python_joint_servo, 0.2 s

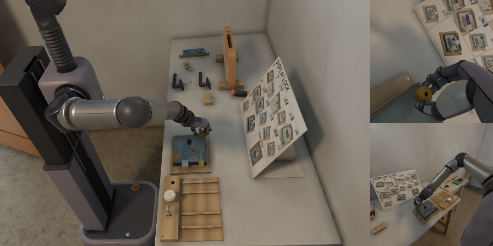R joints 112 24 43 111 46 41 -82, 493 -6 864, -1 0 -100, 96 28 -1, 17, tips 12 24 104, 21 54 105, 4 53 104, -8 34 51. Torso joints 780. Base. Camera 525 -853 1778, -8 71 -70, 100 2 -9
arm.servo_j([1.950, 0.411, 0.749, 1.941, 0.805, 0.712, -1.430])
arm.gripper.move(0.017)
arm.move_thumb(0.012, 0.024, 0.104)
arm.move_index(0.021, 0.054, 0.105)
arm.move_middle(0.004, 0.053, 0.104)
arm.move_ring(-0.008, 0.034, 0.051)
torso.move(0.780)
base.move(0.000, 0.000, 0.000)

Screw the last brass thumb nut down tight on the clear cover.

arm.servo_j([1.877, 0.281, 0.859, 1.872, 1.002, 1.130, -1.030])
arm.gripper.move(0.002)
arm.move_thumb(0.015, 0.043, 0.097)
arm.move_index(0.019, 0.044, 0.102)
arm.move_middle(0.005, 0.045, 0.101)
